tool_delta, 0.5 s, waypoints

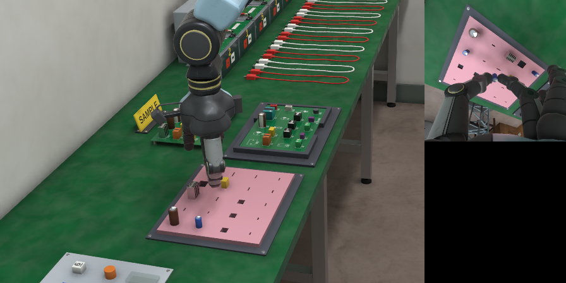R -58 663 1186, -1 100 5, -16 -5 98, 9, tips 0 -18 176, 30 111 167, 0 14 178, -30 111 167. Camera 736, -4 45 89, 100 9 0

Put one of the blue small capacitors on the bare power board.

R390660507500500499491t500502499i500501499m500495498r500500500
